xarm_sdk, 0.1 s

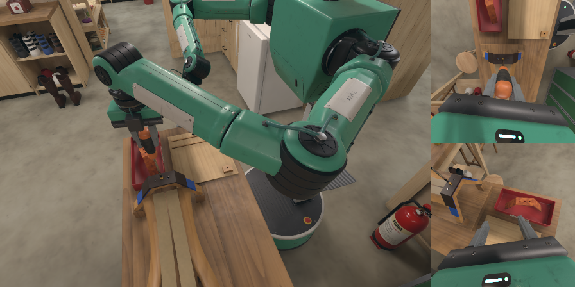R 576 1 237, 57 31 -76, 47 -88 0, 66. L 654 232 375, -1 0 -100, -98 17 1, 29. Base. Camera 583 676 798, -16 -67 -73, -96 26 -3
right.set_servo_cartesian([576.3, 1.3, 237.0, -179.6, -40.1, 27.8])
right.set_gripper_position(507)
left.set_servo_cartesian([654.4, 232.2, 374.9, 179.5, 0.0, -100.0])
left.set_gripper_position(225)
base.move(0.0, 0.0, 0.0)

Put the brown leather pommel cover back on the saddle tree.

right.set_servo_cartesian([576.0, 1.4, 237.0, -179.6, -40.1, 27.8])
left.set_servo_cartesian([652.0, 231.8, 374.8, 179.3, 0.5, -71.0])
left.set_gripper_position(105)
base.move(0.1, 0.1, 0.0)
